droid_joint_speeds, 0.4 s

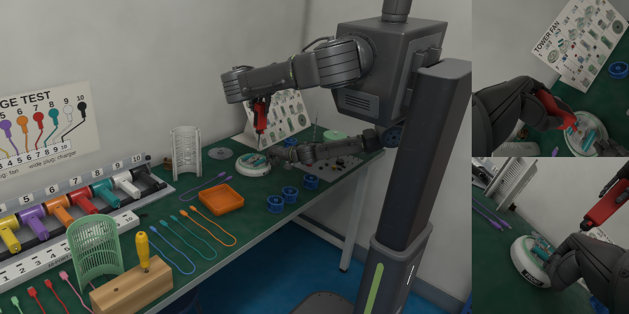R joints -2 9 -40 80 -68 -34 87, 468 -56 850, 50 3 -87, 87 4 50, 0, tips 18 37 67, 15 39 104, 5 37 63, -9 34 56, -19 32 50. L joints 68 9 -91 85 35 -67 68, 538 -86 1042, -1 0 -100, -95 30 1, 36, tips 13 -15 105, 18 -63 105, 4 -63 105, -10 -63 102, -23 -59 92. Torso joints 916. Base. Camera -360 953 1582, 62 -62 -48, -70 -72 2

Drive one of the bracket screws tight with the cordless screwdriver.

[0.00, -0.01, 0.00, -0.02, -0.02, 0.00, 0.01, 1.00, 0.000, 0.000, 0.000, 0.000, 0.000, 0.000, 0.000, 0.000, 0.000, 0.000, 0.000, 0.000, 0.000, 0.000, 0.000, 0.00, 0.02, 0.00, 0.00, 0.00, 0.01, -0.01, 0.74, 0.000, 0.000, 0.000, 0.000, 0.000, 0.000, 0.000, 0.000, 0.000, 0.000, 0.000, 0.000, 0.000, 0.000, 0.000, 0.000, 0.000, 0.000, 0.000]
